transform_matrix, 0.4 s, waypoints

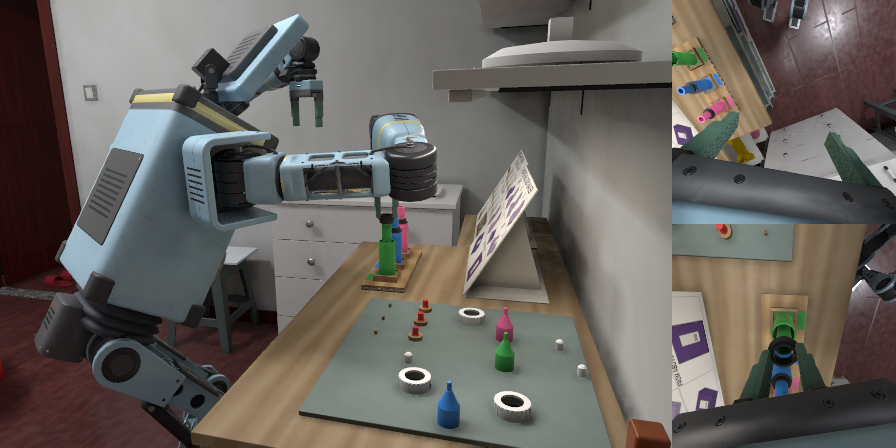R 473 -239 187, 0 0 -100, -78 62 0, 30. L 484 120 403, 0 0 -100, 0 100 0, 110. Base. Camera -384 -1179 476, 58 78 -24, 80 -60 -3
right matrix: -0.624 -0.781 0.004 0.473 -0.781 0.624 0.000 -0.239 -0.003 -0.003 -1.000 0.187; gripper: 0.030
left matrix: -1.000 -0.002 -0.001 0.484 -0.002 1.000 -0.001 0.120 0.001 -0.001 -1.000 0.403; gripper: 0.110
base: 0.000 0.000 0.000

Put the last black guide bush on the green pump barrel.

right matrix: -0.624 -0.781 0.003 0.472 -0.781 0.624 0.000 -0.240 -0.002 -0.002 -1.000 0.178; gripper: 0.000
left matrix: -1.000 -0.003 -0.001 0.484 -0.003 1.000 -0.001 0.120 0.001 -0.001 -1.000 0.403
